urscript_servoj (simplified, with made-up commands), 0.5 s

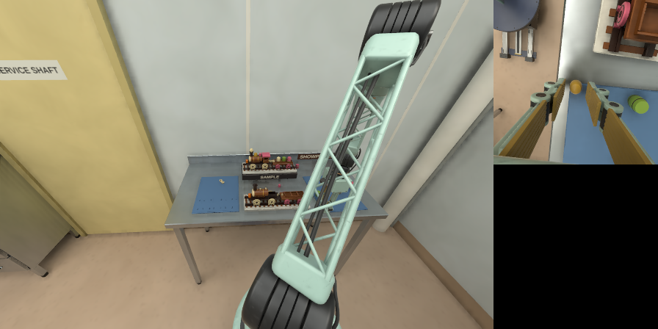R joints 89 42 120 0 18 -128, 38 -657 949, 0 0 -100, 62 -78 0, 41. Torso joints 244. Base. Camera 31 138 1691, 48 -67 -57, -81 -58 0
servoj([1.5592, 0.7400, 2.0911, -0.0008, 0.3120, -2.2313])
rq_move(195)
set_torso([0.244])
set_base([0.000, 0.000, 0.0000])

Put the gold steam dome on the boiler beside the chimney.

servoj([1.5591, 0.7586, 2.0945, -0.0016, 0.2858, -2.2304])
